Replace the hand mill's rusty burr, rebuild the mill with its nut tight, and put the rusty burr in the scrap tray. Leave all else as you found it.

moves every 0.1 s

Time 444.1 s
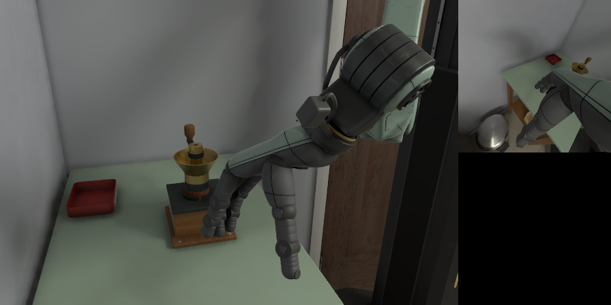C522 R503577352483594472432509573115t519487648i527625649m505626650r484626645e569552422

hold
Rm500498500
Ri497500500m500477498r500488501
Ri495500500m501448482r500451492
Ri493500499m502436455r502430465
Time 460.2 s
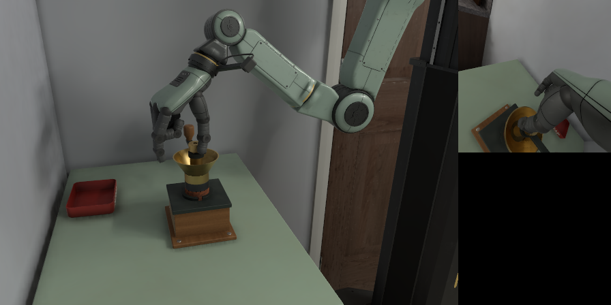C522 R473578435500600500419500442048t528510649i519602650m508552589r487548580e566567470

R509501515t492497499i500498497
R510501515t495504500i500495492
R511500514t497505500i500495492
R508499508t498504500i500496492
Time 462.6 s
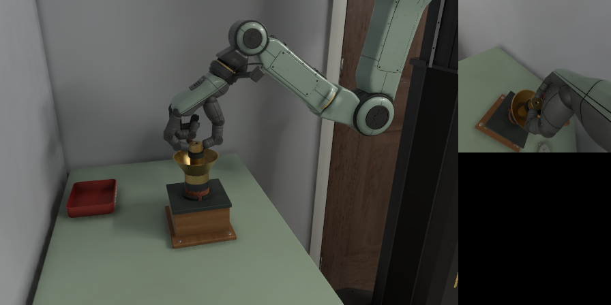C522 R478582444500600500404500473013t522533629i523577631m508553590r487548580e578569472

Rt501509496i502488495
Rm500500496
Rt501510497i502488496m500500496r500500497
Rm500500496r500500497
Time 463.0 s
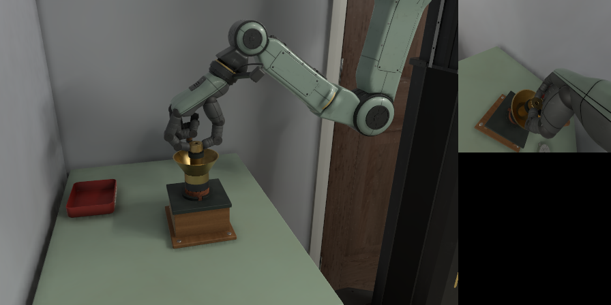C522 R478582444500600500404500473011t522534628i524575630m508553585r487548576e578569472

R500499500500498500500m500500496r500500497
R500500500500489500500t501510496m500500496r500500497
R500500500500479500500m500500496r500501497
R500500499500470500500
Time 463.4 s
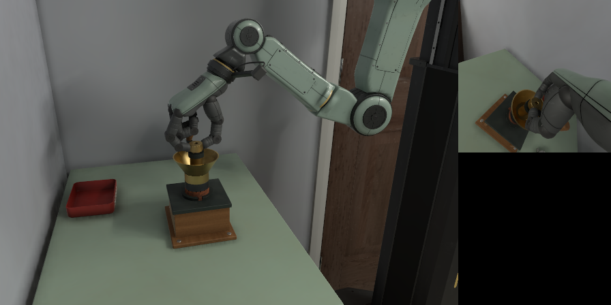C522 R478582444500600500409500458010t522534629i524575631m508553579r487549572e576569473

R499500499500464500500i502488494m500501497r500501497
R499499500500468500500
R500497500499476500500
R500494500500481500500r499501498
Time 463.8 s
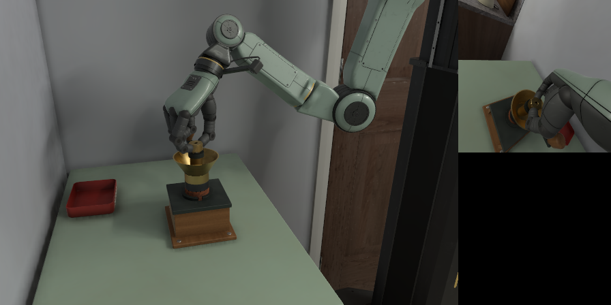C522 R478582444499600500438500422011t522534629i524575631m508554576r487550569e568567474

R500491500500482499500
R500491500500485499500
R500492500500490500500
R500495500500494500500
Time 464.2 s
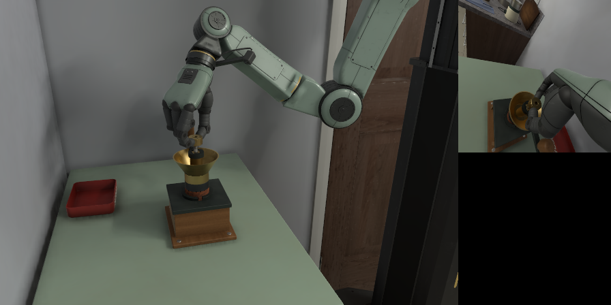C522 R478578444499600500457500410011t522534629i524575631m508554576r486551567e560565475

hold
hold
R501498494500504499500
R501496486500507500500
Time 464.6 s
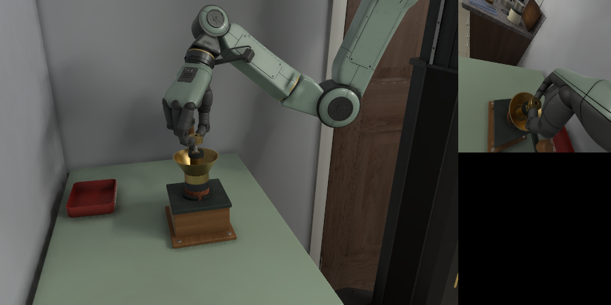C522 R478578443500600500457500410011t522534629i524575631m508554576r486551567e560565474

R503497477500511500500
R505500470500515500500
R505507467500517500500
R504513468499518501500
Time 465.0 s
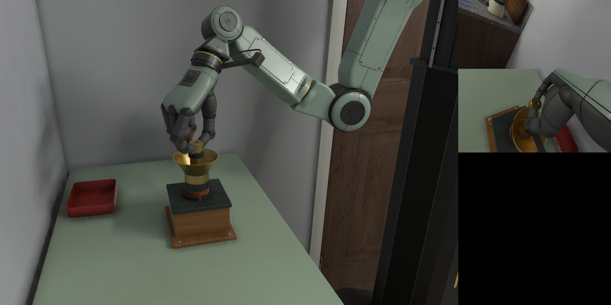C522 R480578431501600501439501421011t522534629i524575631m508554576r486551567e565566470

R505519471499518501500
R504523474500518501500
R503526476500518500500
R504528478500518500500
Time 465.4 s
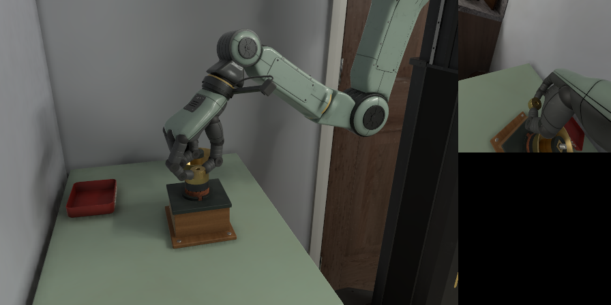C522 R481588419501600500420501440011t522534629i524575631m508554576r486551567e574568468

R503530480500518501500
R503532482500518501500
R503532483499517501500
R503533485499517501500
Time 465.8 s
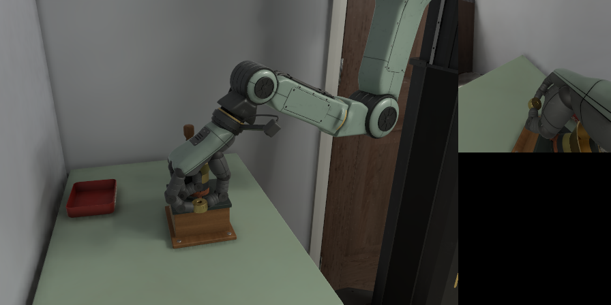C522 R482601410501600500407501464011t522534629i524575631m508554576r486551567e579569467

R502533487500518500500
R501533488500518500500
R501533490500517501500
R501532493500516501500
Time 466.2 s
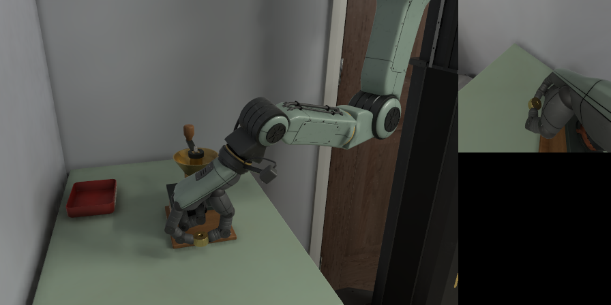C522 R483616405500600500400500490011t522534629i524575631m508554576r486551567e580569465

R501526495500513500500
R501520497500509500500
R500515499
R500513500500501500500t502507497i502491496r500501500
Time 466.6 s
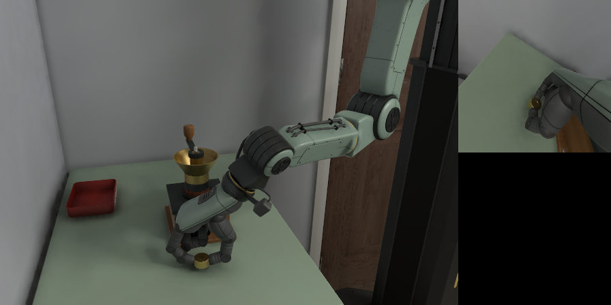C522 R483626404500600500400500504011t522534629i524575631m508554576r486551567e579569463

R500508501500501500500t501502499i501497499
R500504501t500499500i500501500r500499500
R500501500r500499500
Rt499499500
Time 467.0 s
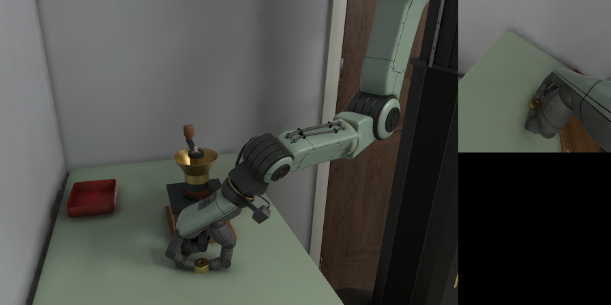C522 R483629404500600500400500505013t522533629i524577631m508554576r486550567e579569463

Rt500499500i500500499
Rt500497500i500502500
Rt500493499i499508499m500499504r500499504
Rt500489501i498512499m500499508r501499506
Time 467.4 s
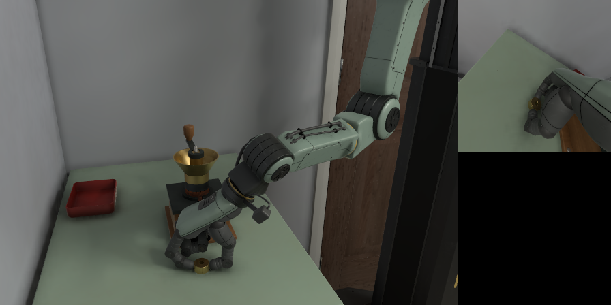C522 R483629404500600500400500505018t522530629i523580631m508553577r486550568e579569463

Rt500494499i499508499m500498509r501498509
Rt500499500m500500507
R500499500t500503499i500499500m500500505r500499506
R500493500
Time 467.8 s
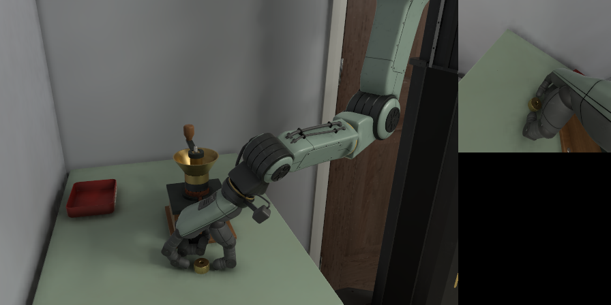C522 R483628404500600500400500505026t522524629i522588630m508552587r487548577e579569463

R500484501500501500500t500499500i500501500m500500502
R500469503500503500500t500499500
R500457505500504500500
R499451508500505500500
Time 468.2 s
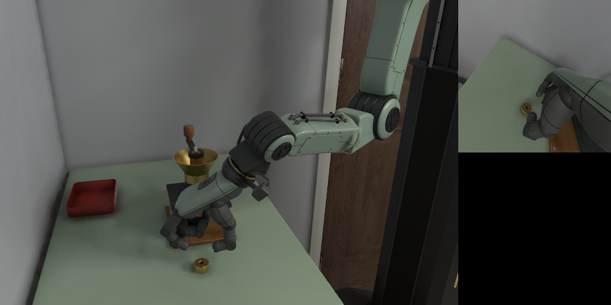C522 R483616405500600500400500509027t522524629i522589630m508552589r487548579e578569463

R498451511500505500500m500500501
R498451515500505499500
R498452519501505499500
R497453522501505500500
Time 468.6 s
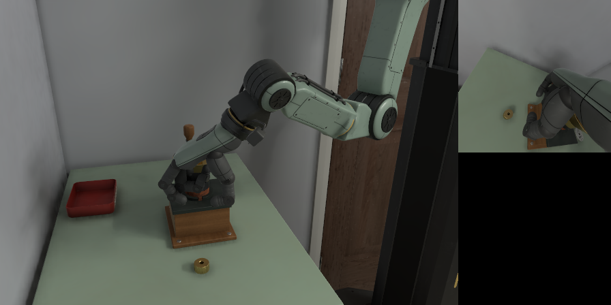C522 R483595411500600499401500516027t522524629i522589630m508552590r487548579e576568462

R496455526501505500500
R496459530501505499500
R496462534500505499500
R496467539500505499500
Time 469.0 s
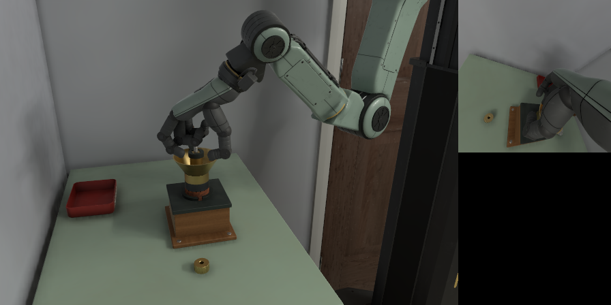C522 R481576424500600499403500524027t522524629i522589630m508552590r487548579e571567461

R495475542501505500500
R495489541501505500500
R496503535501504499500
R498514523501503499500
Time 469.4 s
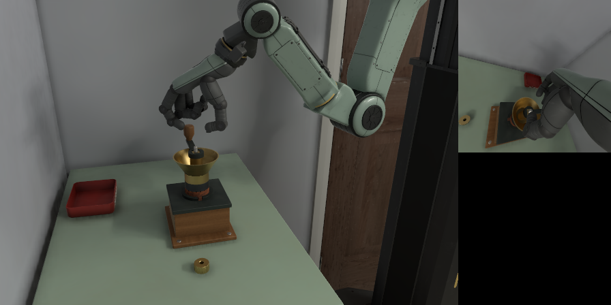C522 R479571441500600499405501530027t522524629i522589630m508552590r487548579e570567465

R499520511501502500500
R499523504
R500523501500501501500t500502500i500499500
R500521500t500501500
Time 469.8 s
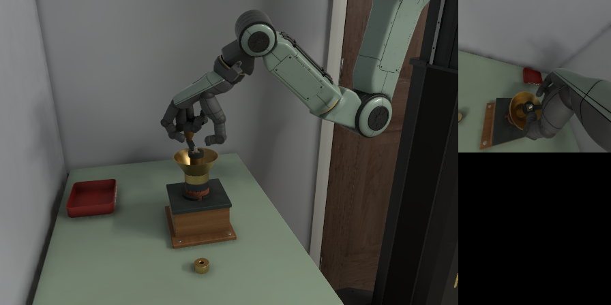C522 R479580444500600499405501532027t522525629i522589630m508552590r487548579e576569468

R500518500t500505499i500496499m500500498r500501499
R500512500t500502500i500498500m500501500r500500501
R501507500t500503499i500497499m500500499r500501500
Rt500499501i500500501m500500501r500500501
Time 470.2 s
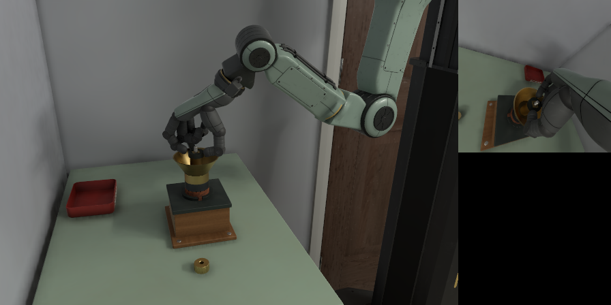C522 R479586444500600499405500532022t522528628i522586630m508553589r487548579e579569469

Rt500502500i500497500m500500499r500500499
Rt500499501i500500501m500500501r500500501
hold
Rt500501500i500499500
Rt500505500i500495500
hold
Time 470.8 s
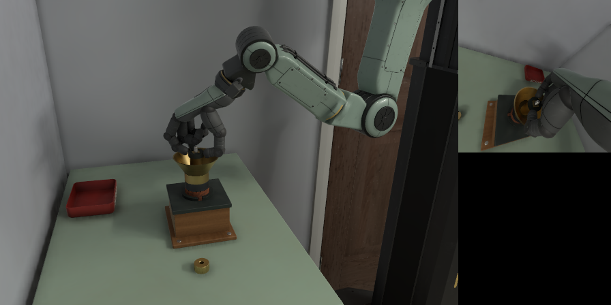C522 R479586444500600499405500532019t522530629i523583630m508552590r487549580e579569469

Rt500504500i500495500
Rt501501499i501497499m500500499r500500499
Rt501507496i502491496m500500497r500500497
Rt502514494i503485493m500499496r500500496
Rt502517493i503484492m500500496
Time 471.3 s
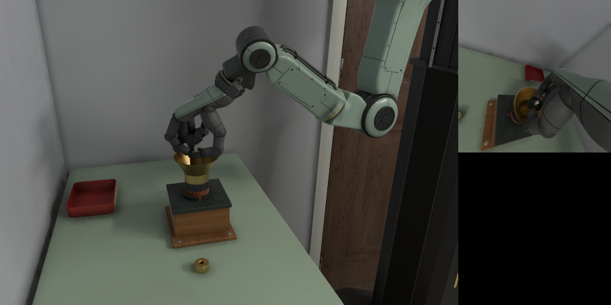C522 R479586444500600499405500532015t522532628i524579630m508552587r487549578e579569469

Rt502518494i503483493m500500496r500500497
R500498500m500500496r500500497
R500496500m500500496r500500497
R500493500i502482492m500500496r500500497
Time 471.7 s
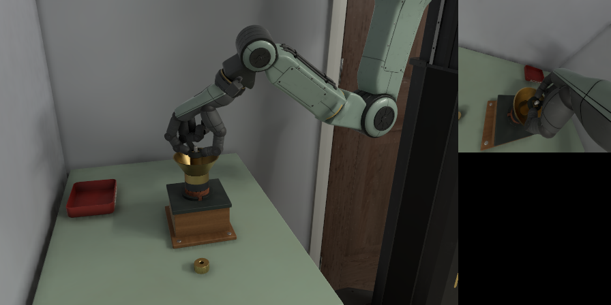C522 R479585444500600499405500532014t523533629i524579631m508552582r487549574e579569469

R500489500m500500496r500501497
R500486500
R500486500t501518492m500501497r500501497
R499489500
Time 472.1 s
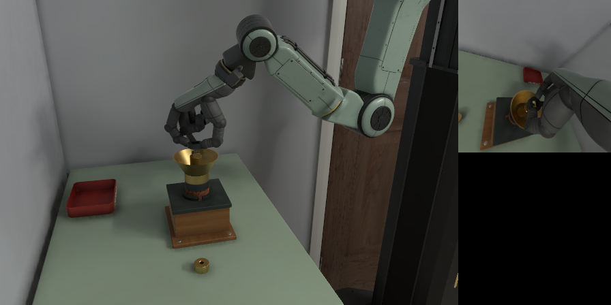C522 R479580444500600499405500532014t523533629i523579631m508552578r487550570e576569468

R500492500m500501498r500501497
R500496500
hold
hold
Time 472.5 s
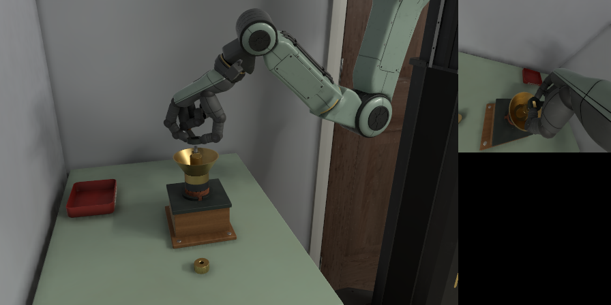C522 R479578444500600499405500532014t522533629i523579631m508553576r487551568e575568468

R499497492
R497494483501499500500
R495493469501497500500
R493493457501496500500
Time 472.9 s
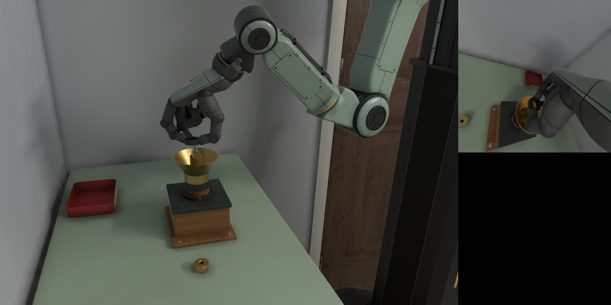C522 R478576437500600500405500530014t522533629i523579631m508553576r487551568e571567464

R492500451501497500500
R492509450501497500500
R493518453501496500500
R493525456500496501500
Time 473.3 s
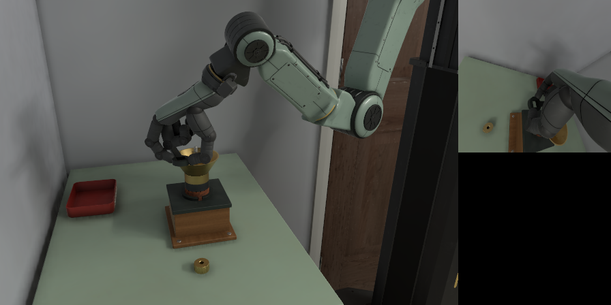C522 R474580415500600502403500525014t522533629i523579631m508553576r487551568e565565455

R493531460500496501500
R494536464500496501500
R495540467500496501500
R496543471500496500500
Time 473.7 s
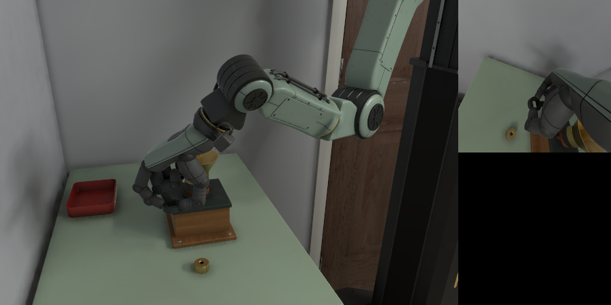C522 R471595399499600504402499520014t522533629i523579631m508553576r487551568e564563450

R496546475499496500500
R496547479499496501500
R498544484500497501500
R499540489500497501500
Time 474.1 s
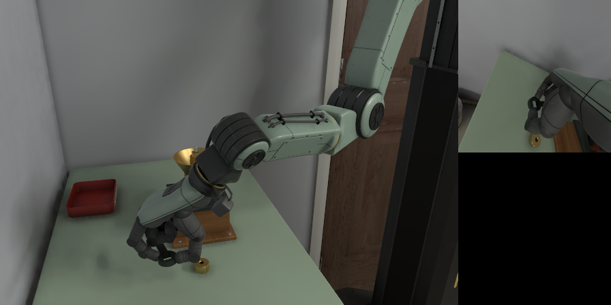C522 R470615389500600505401499514014t522533629i523579631m508553576r487551568e563561446

R499532495
R499523499499499501500
R499516500
R500513501t501513495i502486494r500501500
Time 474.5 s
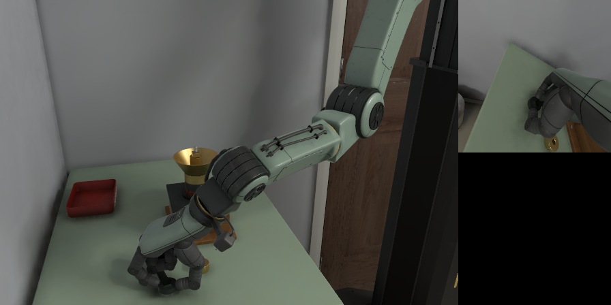C522 R470627387499600504401498512014t522533629i523579631m508553576r487551568e562561445

R500509501t501505498i501495498
R500505500t500499500i500500501r500499500
Ri500501500r500499500
Rt500499500i500501500
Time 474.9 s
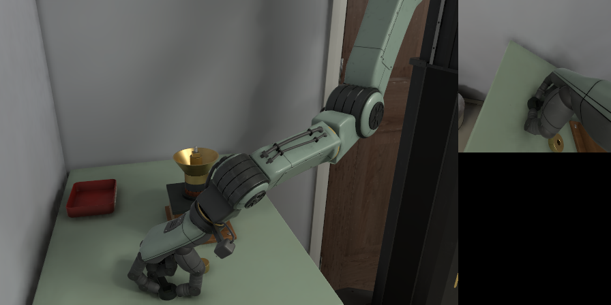C522 R470629387498600504401498512017t522531629i523580631m508553576r487551568e562561445

R500502501t500499500
Rt500497500i500503500
Rt500493500i499508500m500499504r500499503
Rt499490501i498510499m500500507r500499506
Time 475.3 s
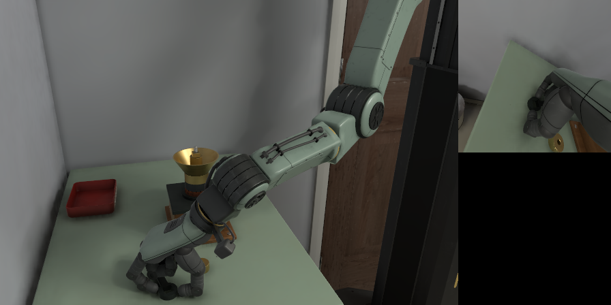C522 R470629387498600504401498512023t522527629i523585630m508553578r487550569e562561445

Rt499491500i498509500m500500507r500500508
Rt499494499i499506500m500500507r500499507
R500500500i500499500m500500506r500499506
R500495500t500502500m500500506r500499504
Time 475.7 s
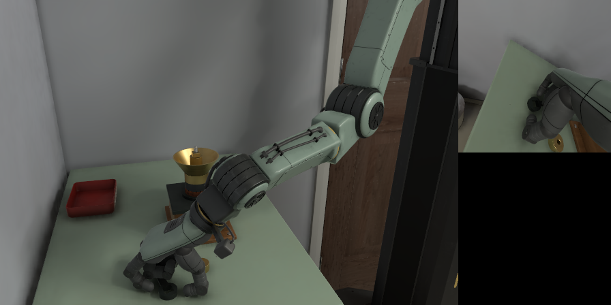C522 R470629387499600504401498512033t521519628i522591630m508553587r487549578e562561445

R500489500t501509500i501492499m500500501r500500501
R500479500t502514498i502488497m500500496r500500496
R500474500t501501500i500500501m500500501r500500501
R500479500
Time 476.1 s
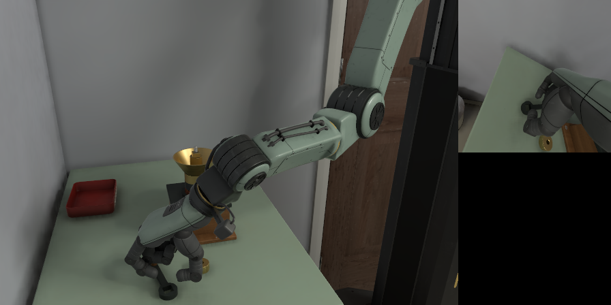C522 R470620387498600504401498512021t523528628i523584630m508553588r487548578e563561446

R500489500i499507502
R500496500
hold
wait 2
Rt500498504i499504506
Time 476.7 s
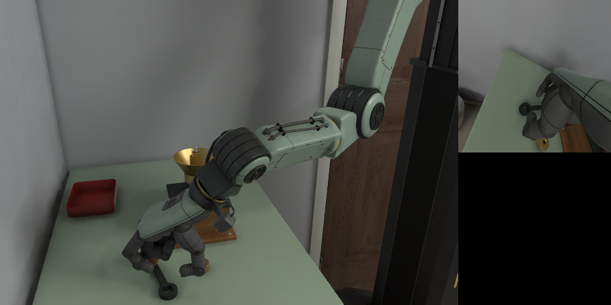C522 R470618387499600504401498512028t522524629i522589631m508553590r487549580e563561446

Rt500489515i497515516
Rt499476520i497528518
Rt501469514i499529510
Rt498475504
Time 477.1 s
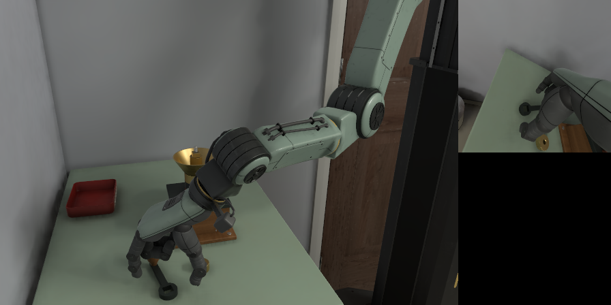C522 R470618387499600504401498512066t522501649i519618650m508553590r487549580e563561446

Rt498487499i501507499
Rt497495499
hold
R500499500t499502501i500498501
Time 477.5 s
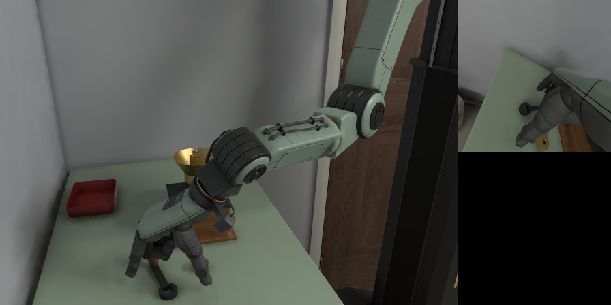C522 R470618387498600504401498512082t520488648i520623649m508553590r487549580e563561446

R500495501499501501500t500506501i500495501
R501490502498502501500t500509501i500492501
R502483506497505502500t500511500i500490500
R503476510495507503500i500490500
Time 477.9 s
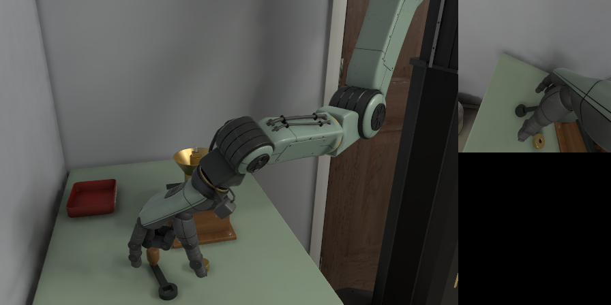C522 R470612389496600500402496518065t520499651i520612650m508553590r487549580e564562447

R504473514494508503500t500506499i500490500
R505473517493509503500t500504499i500490500
R506475520494509503500t500507500i500490500
R506476521494508504500t500510500i500489500
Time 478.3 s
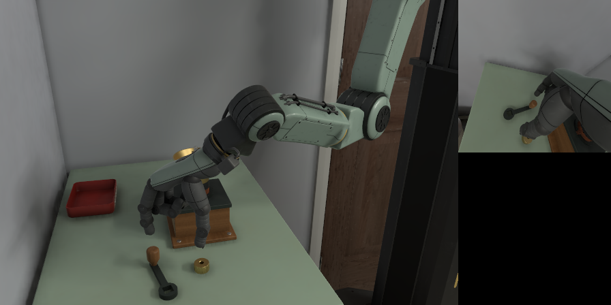C522 R472600396490599491405493531051t520506649i520600650m508553590r487549580e569565453

R506477522494509504500t500511500i500489500
R506479523494509503500t500510500i500489500
R507479524494509503500t500510500i500495500
R507480525493509504500t500510500i500495500
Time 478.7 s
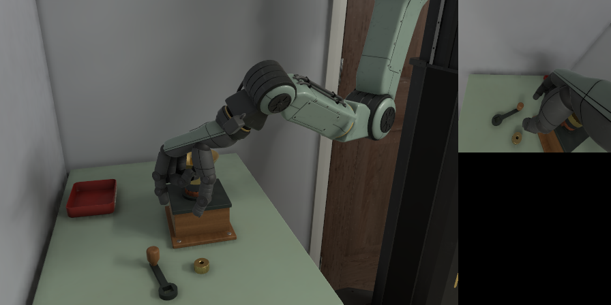C522 R475590406482597482411492544033t520519649i520589650m508553590r487549580e574567459

R507481525494508504500t500510500i500496500
R507481526494508503500t500502499i500494499m500500499r500500499
R507482526494509503500t501511498i502484497m500500497r500500497
R507484526494509503500t500501500i500499500m499500500r500499500
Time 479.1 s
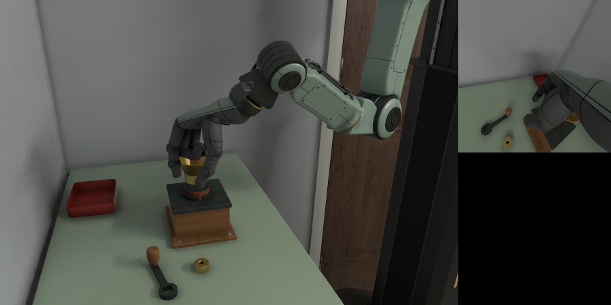C522 R478582418474594476418492556018t520528648i521577649m508553588r487549578e580569465

R507484527494509504500t500504500i500498500m500500501r500500501
R507484528494509504500t499498501i498508501
R507486529494509503500
R507487528493509503500
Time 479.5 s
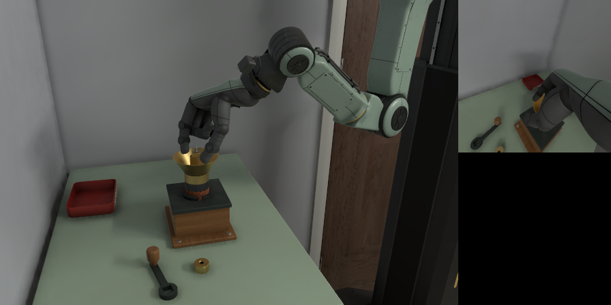C522 R481575430466589470427494568022t519528649i520584650m508553589r487548580e586570471

R506489529493509504500
R506492530494509504500
R505498528495508503500
R503503524495507503500
